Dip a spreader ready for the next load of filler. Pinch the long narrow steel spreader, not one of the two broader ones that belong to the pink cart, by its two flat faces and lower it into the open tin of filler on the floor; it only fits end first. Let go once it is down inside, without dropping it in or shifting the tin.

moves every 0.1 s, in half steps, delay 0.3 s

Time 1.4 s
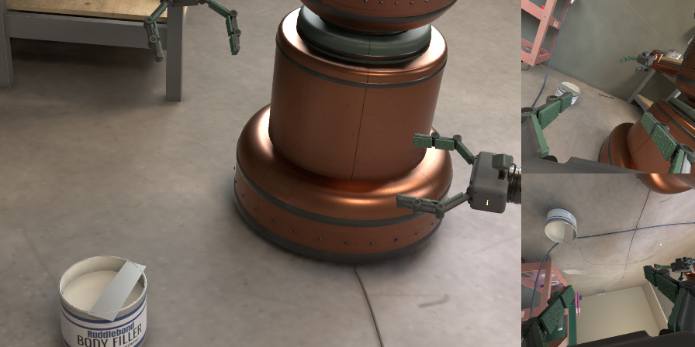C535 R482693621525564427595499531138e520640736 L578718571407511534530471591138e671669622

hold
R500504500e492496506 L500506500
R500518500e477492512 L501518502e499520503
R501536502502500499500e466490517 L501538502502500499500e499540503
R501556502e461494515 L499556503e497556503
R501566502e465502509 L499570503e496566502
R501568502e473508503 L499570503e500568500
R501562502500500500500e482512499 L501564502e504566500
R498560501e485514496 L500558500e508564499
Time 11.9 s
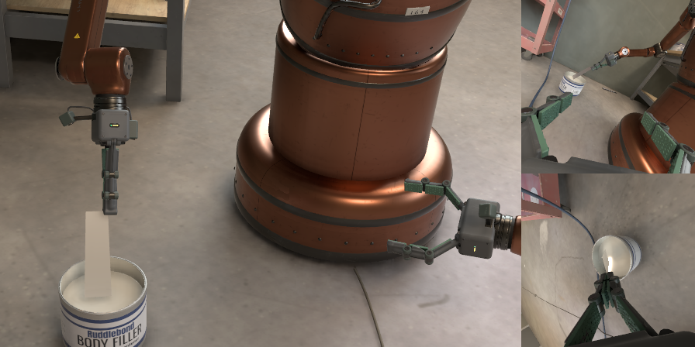C535 R441758585506586450468549581000e432651690 L578743571407511534530471591138e674697621

R486544504533478505500
R493564503521486504500
R497580503
R499582503e525564483
R500570500e526558491
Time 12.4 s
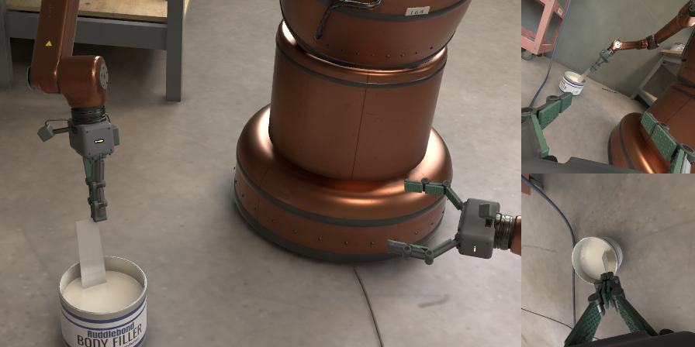C535 R437763586511596474453528583000e423648674 L578743571407512534530471591138e674697621

R500554500
R500538500
R500524500
hold
hold
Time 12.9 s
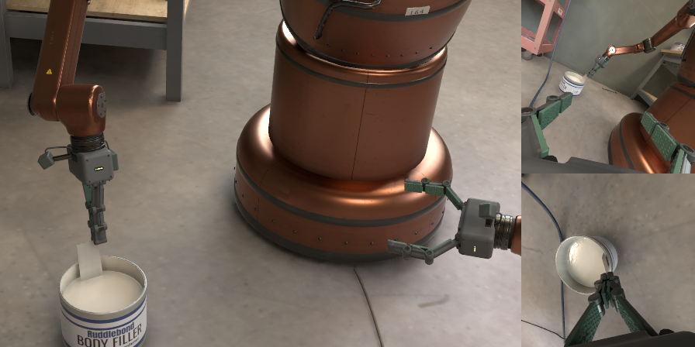C535 R437777586511597476451526583000e427659669 L578743571407512534530471591138e674697621

hold
hold
hold
hold
hold
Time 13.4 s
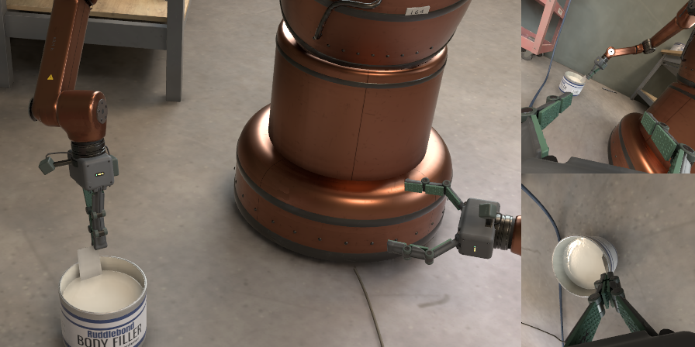C535 R437779586511597476451526583000e428661669 L578743571407511534530471591138e674697621

R500500500500500500510
hold
hold
hold
R499490503
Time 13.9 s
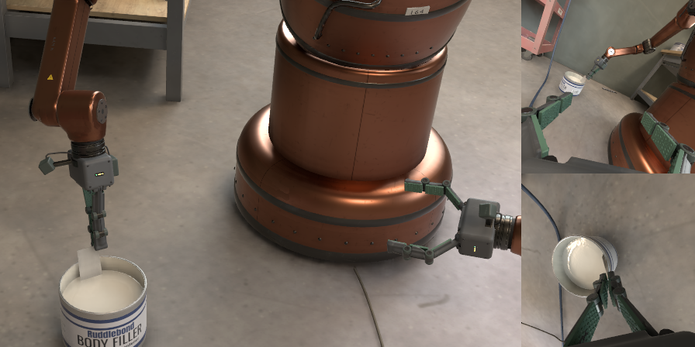C535 R437779586511597476451526583013e428661669 L578743571407511534530471591138e674697621

R497464508
R495436513500500500510
R492410517
R492396521500500500531
R490384522e469400529
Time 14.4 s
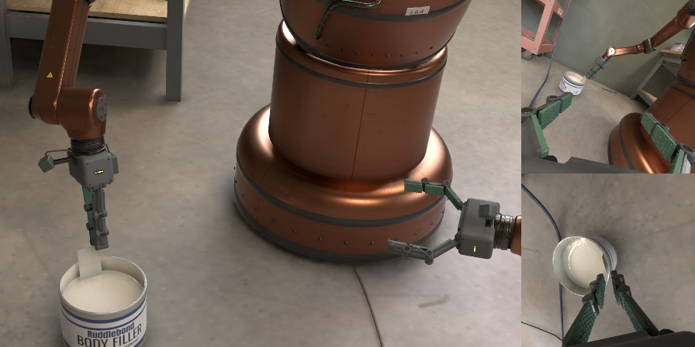C535 R436775587510597476451526583016e426657670 L578743571407511534530471591138e674697621

R492382521500500500532e473398529
R494392520e480408524
R496414515e486424523
R498446510
R500472504
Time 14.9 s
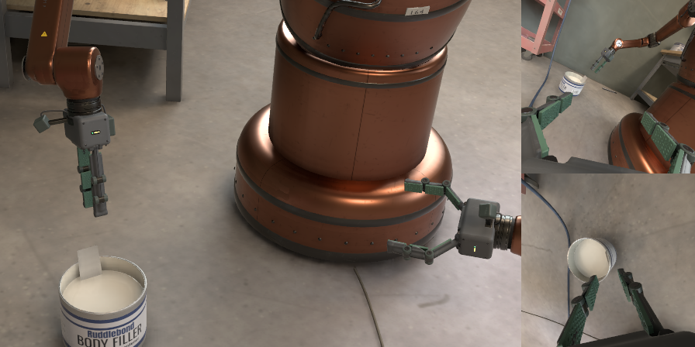C535 R435757590510597476451526583050e421642675 L578743571407511534530471591138e674697621

hold
hold
hold
hold
hold
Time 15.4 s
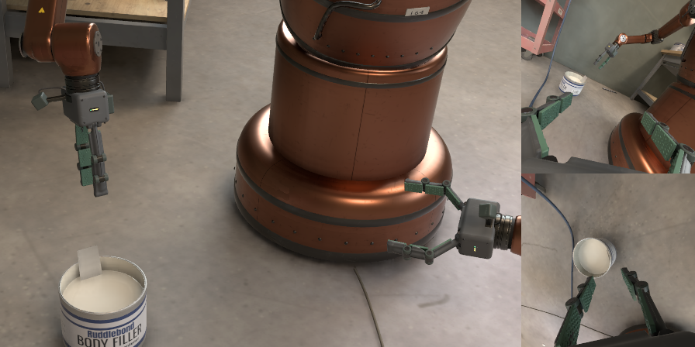C535 R434748592510597476451526583060e419633677 L578743571407511534530471591138e674697621

hold
hold
hold
hold
hold
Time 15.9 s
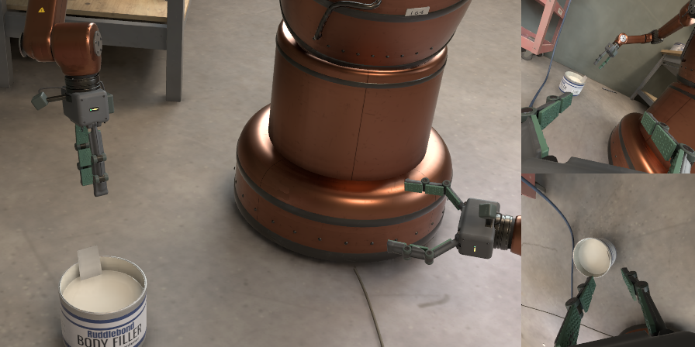C535 R434748592510597476451526583060e419633677 L578743571407511534530471591138e674697621

hold
hold
hold
hold
hold
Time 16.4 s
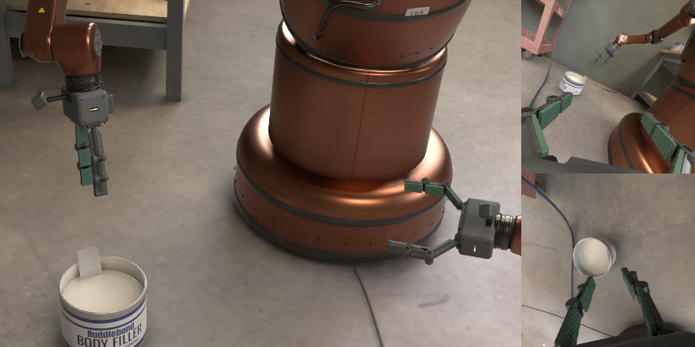C535 R434748592510597476451526583060e419633678 L578743571407511534530471591138e674697621

hold
hold
hold
hold
hold
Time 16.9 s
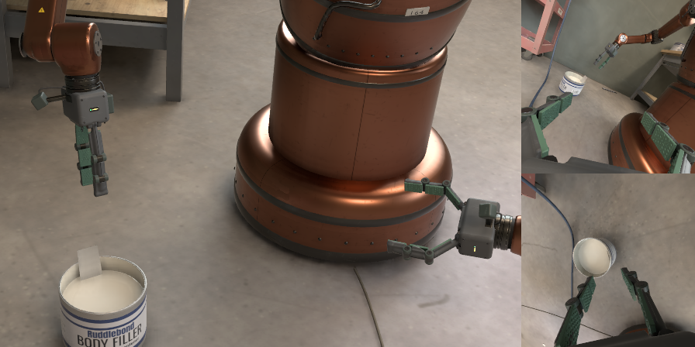C535 R434748592510597476451526583060e419633678 L578743571407511534530471591138e674697621

done
